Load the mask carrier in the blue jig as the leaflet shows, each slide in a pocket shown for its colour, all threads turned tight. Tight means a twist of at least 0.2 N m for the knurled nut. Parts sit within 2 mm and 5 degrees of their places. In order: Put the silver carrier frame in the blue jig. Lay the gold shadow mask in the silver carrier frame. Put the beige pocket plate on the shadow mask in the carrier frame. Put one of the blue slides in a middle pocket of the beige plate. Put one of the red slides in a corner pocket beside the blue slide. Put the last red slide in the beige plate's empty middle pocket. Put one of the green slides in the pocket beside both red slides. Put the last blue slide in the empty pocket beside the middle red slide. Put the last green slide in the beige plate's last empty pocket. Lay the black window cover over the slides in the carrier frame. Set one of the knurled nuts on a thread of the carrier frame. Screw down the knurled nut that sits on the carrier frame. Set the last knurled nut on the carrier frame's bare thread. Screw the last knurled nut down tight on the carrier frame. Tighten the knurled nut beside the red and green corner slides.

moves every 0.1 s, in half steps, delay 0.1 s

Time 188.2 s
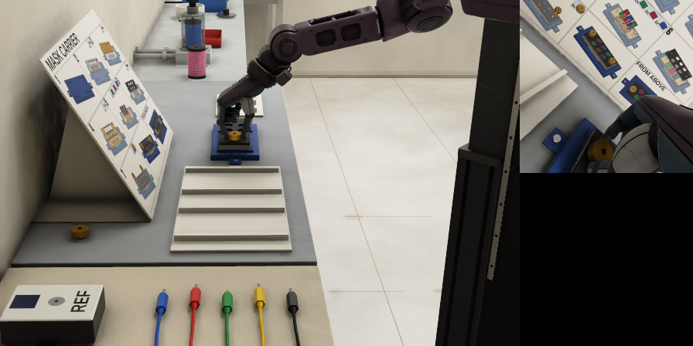C522 R487619586500600500400500498011t511523605i513556606m506537559r492533554l483533548e574555586

Rt501496500
Rt495498500i505503500
Rt488502500i511499500
Rt484506500i514494500
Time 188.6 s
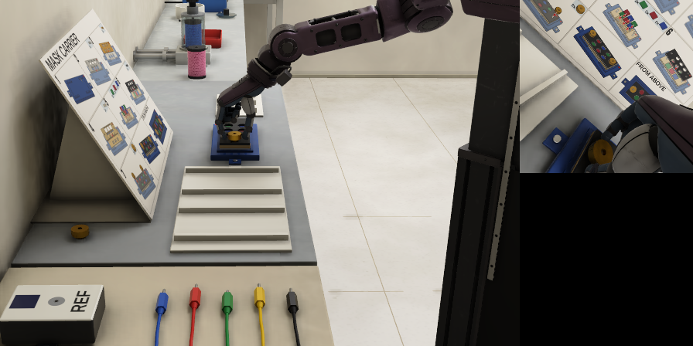C522 R487619586500600500400500498017t510519605i515561606m506537559r492533554l483533548e574555586

Rt488508499i511492500
Rt496509499i504492499
Rt504511499i497491498
Rt509511500i494489497
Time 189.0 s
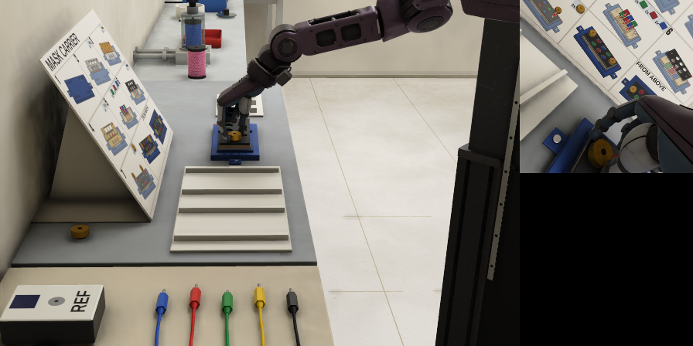C522 R487619586500600500400500498005t497527605i527552605m506537559r492533554l483533548e574555586

Rt510507500i495493498
hold
Rt510506500i495494498
Rt510507499i495494498
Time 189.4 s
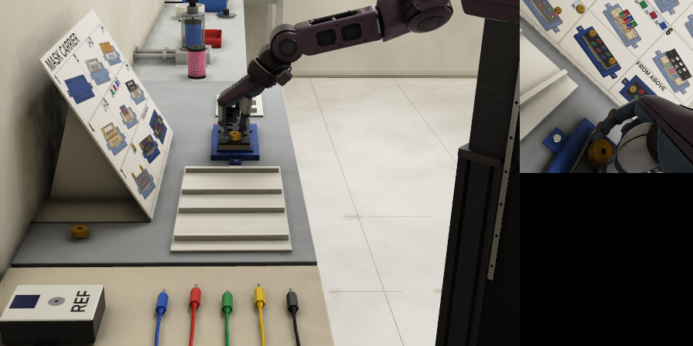C522 R487619586500600500400500498004t500528605i524551605m506537559r492533554l483533548e574555586

Rt511507498i494494497
Rt512508497i494494497
Rt512509497i494493497
Rt511510497i495492497
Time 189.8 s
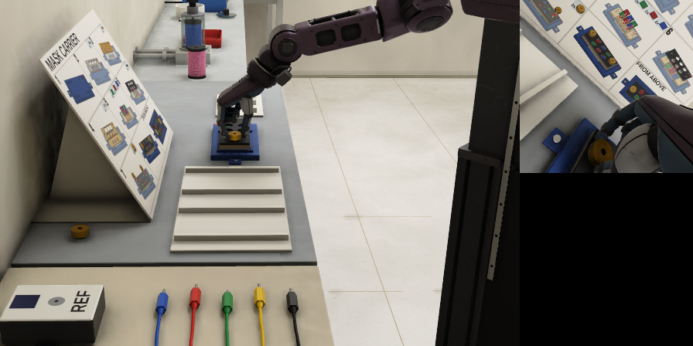C522 R487619586500600500400500498009t505524605i518555605m506537559r492533554l483533548e574555586

Ri497491498
Rt505500500i497502500
Rt503497500i498504500
Rt503496500i499505500
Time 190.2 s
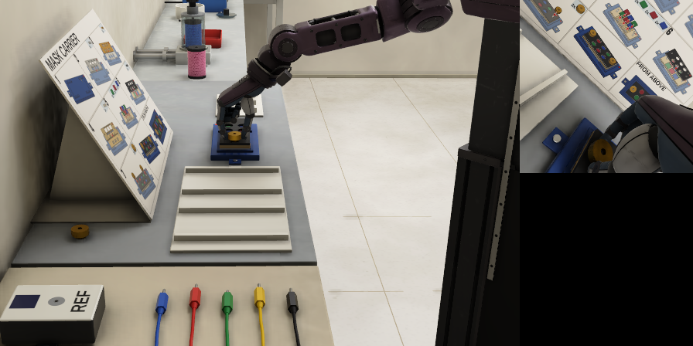C522 R487619586500600500400500498012t511522605i513557605m506537559r492533554l483533548e574555586

Rt498497500i502504500
Rt491500500i508501500
Rt485504500i513496500
Rt486507499i514493500
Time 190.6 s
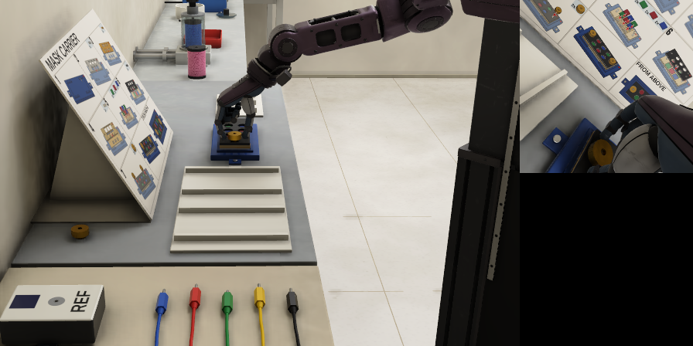C522 R487619586500600500400500498017t510519605i515561605m506537559r492533554l483533548e574555586

Rt493509499i508492500
Rt502510500i500491499
Rt507511500i494489498
Rt509511500i494489497
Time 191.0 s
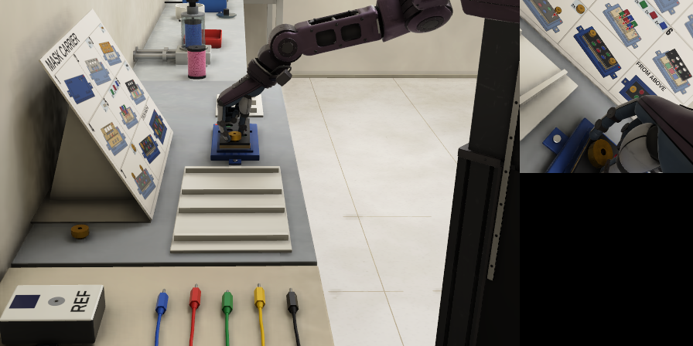C522 R487619586500600500400500498004t498528605i526551605m506537559r492533554l483533548e574555586

Rt509507500i495493498
Rt509507500i495494498
Rt510506499i494494497
Rt511507498i494494497
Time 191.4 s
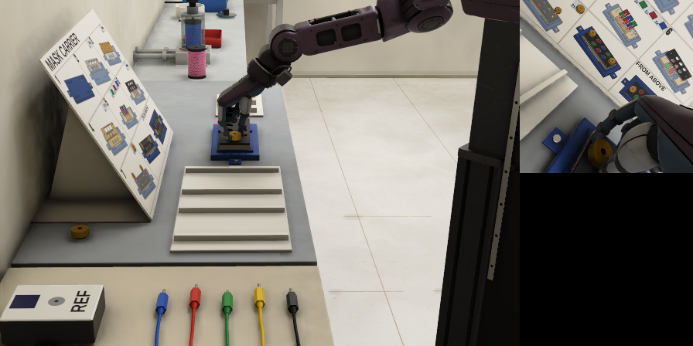C522 R487619586500600500400500498004t500528605i524551606m506537559r492533554l483533548e574555586

Rt512507498i494494497
Rt513508498i494493498
Rt513509498i495493498
Ri496492498
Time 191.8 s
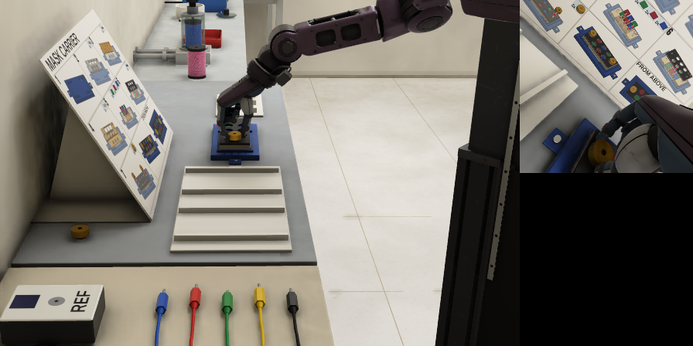C522 R487619586500600500400500498009t505525605i517555606m506537559r492533554l483533548e574555586

Rt510511497
Rt506498500i498503500
Rt505495500i498506500
Rt503496500i500505500
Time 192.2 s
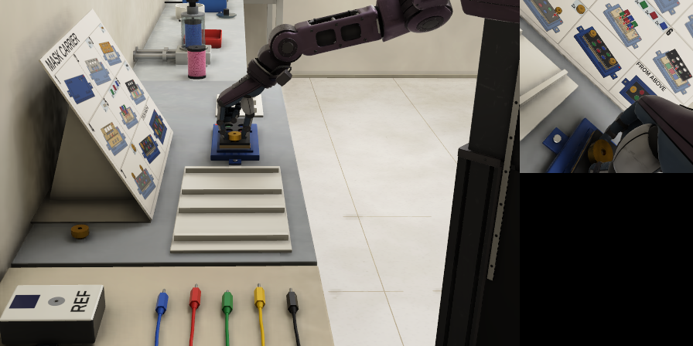C522 R487619586500600500400500498013t510522605i513557606m506537559r492533554l483533548e574555586

Rt495498500i506502500
Rt488503500i512497500
Rt485507499i514494499
Rt489508499i509492499
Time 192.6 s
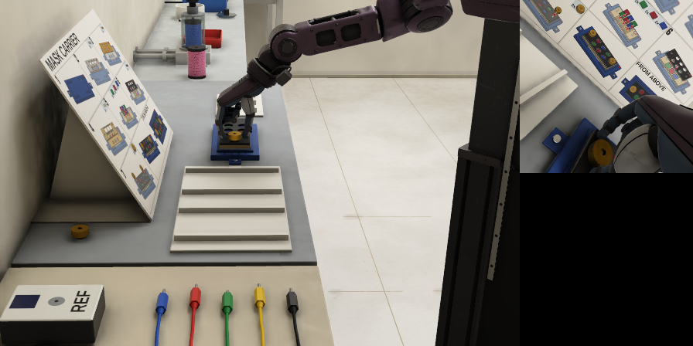C522 R487619586500600500400500498015t504520605i521559606m506537559r492533554l483533548e574555586

Rt497509499i502492499
Rt505510500i496490499
Rt509511500i494489498
Rt510507500i496493498
